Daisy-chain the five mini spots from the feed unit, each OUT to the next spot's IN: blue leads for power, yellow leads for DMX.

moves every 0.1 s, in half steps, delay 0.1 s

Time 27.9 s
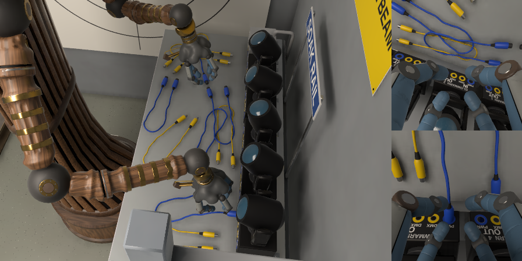C556 R526816390528596498572480567043t500468679i532500679m500531679r469500679e408731364 L514783510533594487422535553044t500532679i531500678m500469678r469500679e422758586

R519510593500476516500
R513506573501480510500
R506502545500488504500
R499498521499494502500
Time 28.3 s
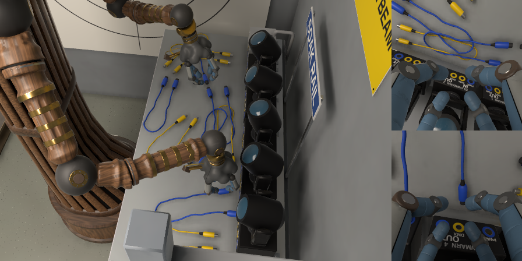C556 R530818409515599501561490578043t500468679i532500679m500531679r469500679e424729368 L515784510533594486422535553044t500532679i531500678m500469678r469500679e422758586

hold
hold
R499500502
hold
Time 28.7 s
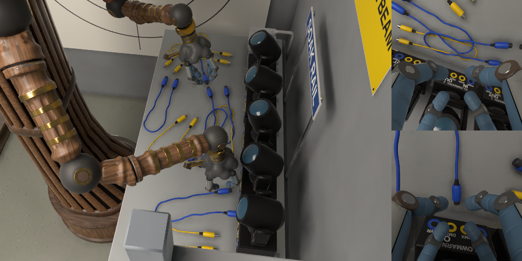C556 R530818411514599501559491580043t500468679i531500679m500531679r469500679e426729369 L514784510533594486422535553044t500532679i531500678m500469678r469500679e422758586

hold
R499514502501500503500e516496505
R497534501499500509500
R497554501497498512500
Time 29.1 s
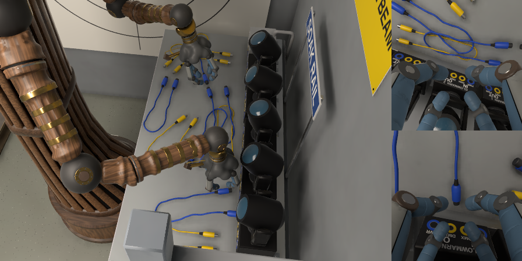C556 R530820412513599502559491580043t500468679i532500679m500531679r469500679e427729370 L514784510533594486422535553044t500532679i531500678m500469678r469500679e422758586

R497568501498498515500
R496568502499500513500
R496558502497500510500
R497544501
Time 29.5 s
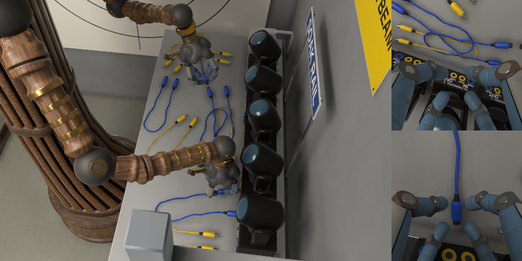C556 R529834411502600501559498580043t500468679i531500679m500531679r469500679e435730377 L514784510533594487422535553044t500532679i531500678m500469678r469500679e422758586

R497530501t500503500i498500500m500497500r502500500
R497518501t500505500i496500500m500495500r504500500
R499510502t500505500i496500500m500495500r504500500
R499504502t500505500i496500500m500495500r505500500
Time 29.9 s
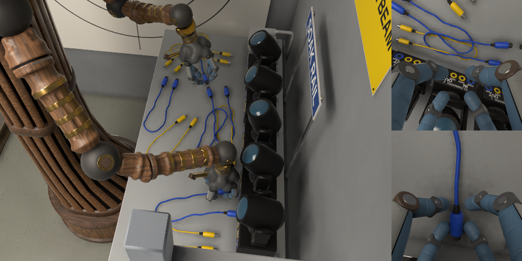C556 R529842411500600500559500581039t500471679i530500679m500529679r470500679e437732381 L514784510533594486422535553044t500532679i531500678m500469678r469500679e422758586

Rt500505500i495500500m500499500r499500500
R496500502t500505500
Rt500505500i495500500
Rt500505500i495500500
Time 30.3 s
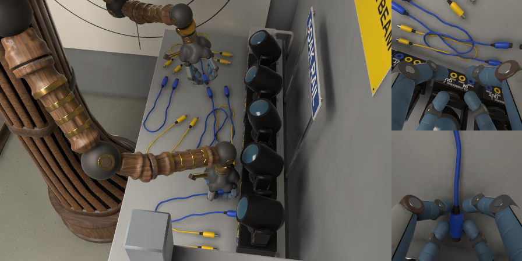C556 R529842411500600499559500581030t500477679i525500679m500527679r471499679e437732381 L514784510533594486422535553044t500532679i531500678m500469678r469500679e422758586

Rt500505500i495500500
Rt500503500i495500500
Rt500500499i495500500
Rt500502499i498500499m500497499r501500500
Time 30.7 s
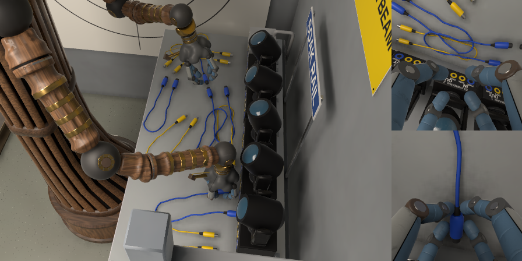C556 R529843411500600499559500581026t500482679i520500679m500528679r470500679e437732381 L514784510533594486422535553044t500532679i531500678m500469678r469500679e422758586

Rt500506497i494500496m500492496r507500497
Rt500510495i489500493m500486493r512500494
Rt500511495i486499492m499485493r515500493
Rt500510495i487499493r513501494
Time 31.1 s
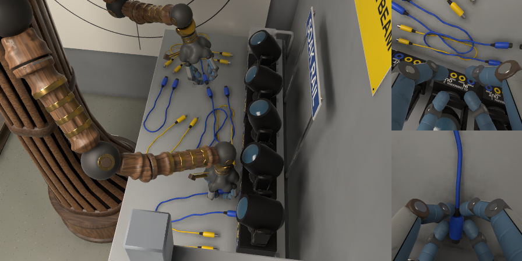C556 R529843411500600499559500581022t500484678i518501678m501526678r473499678e437732381 L514784510533594486422535553044t500532679i531500678m500469678r469500679e422758586

R499496502
R499486502m499486493e508490495
R497474501
R493456496501506498500
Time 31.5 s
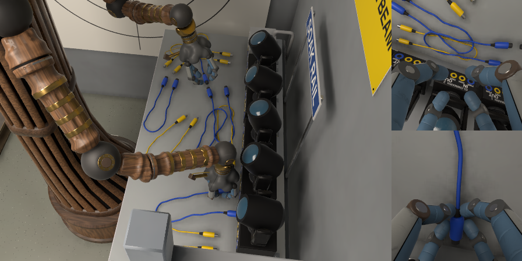C556 R529842411500600499559500581021t500485678i517502678m501525678r475498677e437731381 L514784510533594486422535553044t500532679i531500678m500469678r469500679e422758586

R488440488502512497500
R481438477500524493500
R478450471500534488500
R488476474501528491500
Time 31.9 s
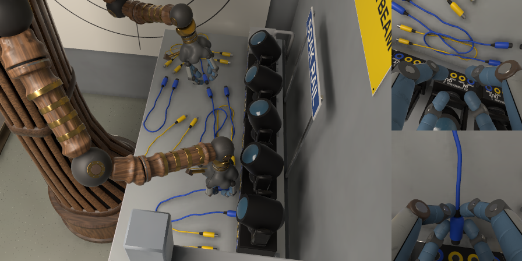C556 R527830409504600499567498574020t500485678i517502678m502525678r475498677e430731374 L514784510533594486422535553044t500532679i531500678m500469678r469500679e422758587

R500500481500520496500e492504498
R511512490499510497500
R514510497
R506504501500500500500
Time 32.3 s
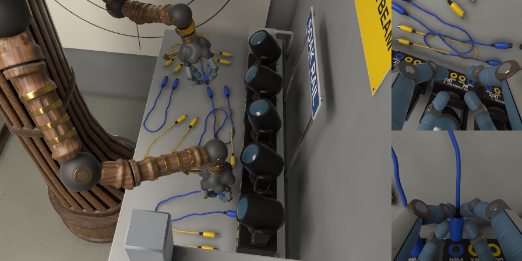C556 R527829404509600499578494563020t500485678i517502678m502525678r475498677e425733373 L514784510533594486422535553044t500532679i531500678m500469678r469500679e422758586

hold
hold
hold
hold
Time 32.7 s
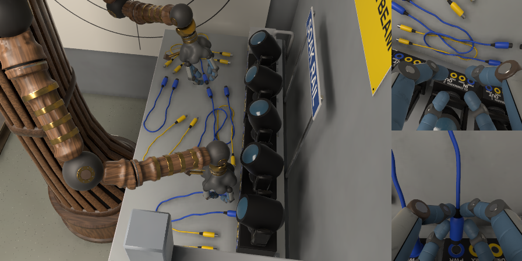C556 R528830404509600499578494563020t500485678i517502678m502525678r475498677e426732373 L514784510533594486422535553044t500532679i531500678m500469678r469500679e422758586

R508500502499500497500
R516500500499498497500
R516500500
R514500499499498497500
